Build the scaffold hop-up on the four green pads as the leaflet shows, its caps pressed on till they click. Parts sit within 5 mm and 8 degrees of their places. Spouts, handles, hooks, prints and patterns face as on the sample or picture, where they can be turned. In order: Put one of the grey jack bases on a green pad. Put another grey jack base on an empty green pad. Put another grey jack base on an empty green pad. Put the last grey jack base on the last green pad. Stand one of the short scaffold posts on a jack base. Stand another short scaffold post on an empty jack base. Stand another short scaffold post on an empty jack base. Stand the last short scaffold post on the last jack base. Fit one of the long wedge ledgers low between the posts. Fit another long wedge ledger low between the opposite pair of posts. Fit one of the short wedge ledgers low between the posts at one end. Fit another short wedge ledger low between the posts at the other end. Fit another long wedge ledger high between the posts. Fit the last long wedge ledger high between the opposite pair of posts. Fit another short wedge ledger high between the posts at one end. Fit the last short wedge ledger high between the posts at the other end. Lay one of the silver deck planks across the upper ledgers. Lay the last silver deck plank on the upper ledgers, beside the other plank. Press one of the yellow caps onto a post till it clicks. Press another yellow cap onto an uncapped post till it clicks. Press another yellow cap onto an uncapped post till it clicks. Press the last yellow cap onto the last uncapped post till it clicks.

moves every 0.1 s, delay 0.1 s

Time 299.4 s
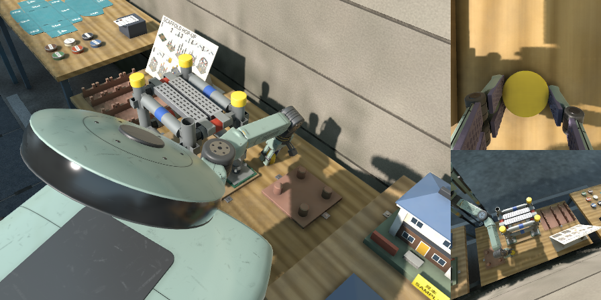C544 R546761518481596523578501563050e495688441

R500500500500500500490
R500500500500500500490
hold
hold
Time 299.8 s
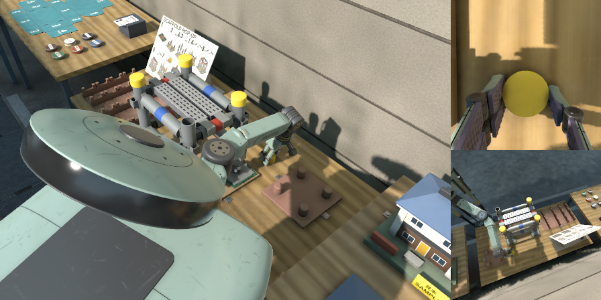C544 R546761518481596523578501563049e495688441

R500489499
R500477499
R501463497
R502455495
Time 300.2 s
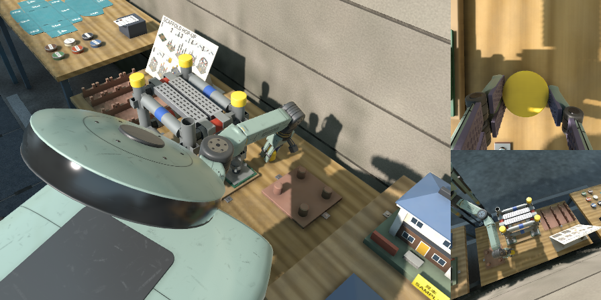C544 R546755518481596523578500562049e494686441

R503449494500500500500e495477500
R503447492
R502449491
R501448489
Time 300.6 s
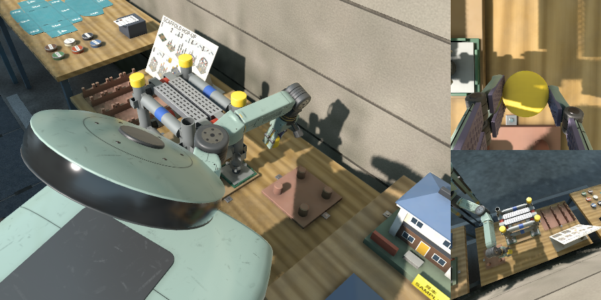C544 R548733515482595523578500562049e491676441

R498450486
R495450482
R491452478500503500500
R488455475500506500500
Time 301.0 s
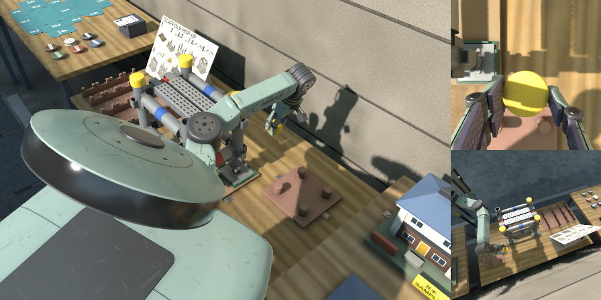C544 R546711508482595524578500562049e487663439

R484459472500508501500
R481461469500510501500
R478464468500512501500
R476466469500512501500
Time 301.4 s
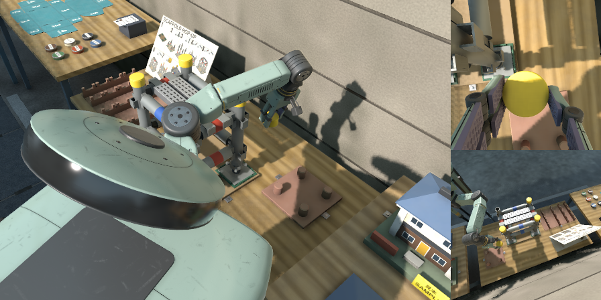C544 R539693495484595528586499551049e473652436

R472467470500512501500
R468468472500512501500e461488483
R464470474501512501500
R462473477501511501500
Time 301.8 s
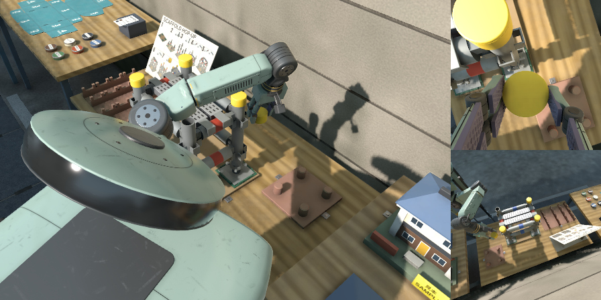C544 R527679483489594532594500534049e456645429

R458475480500511501500
R455478483500512501500
R453481485500512500500
R452483485501511500500
